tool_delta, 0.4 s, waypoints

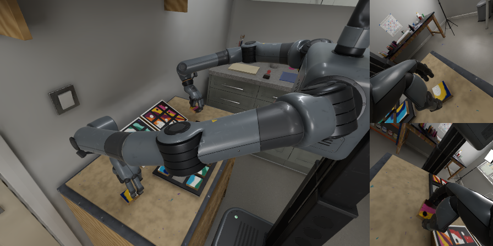R 80 563 913, 0 100 0, 61 0 -79, 45, tips 17 15 123, 26 76 125, 6 76 125, -14 42 57. L -180 571 386, 1 100 1, -76 0 65, 62, tips 17 -7 124, 27 -85 124, 6 -86 125, -13 -40 67. Base. Camera 645, 2 60 80, 100 -3 0

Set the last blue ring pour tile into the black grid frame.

R496546499500501433485t501514498i499493500m500493498r500500500 L500500500500500500501t500500500i500500500m500500500r500500499 B500500500
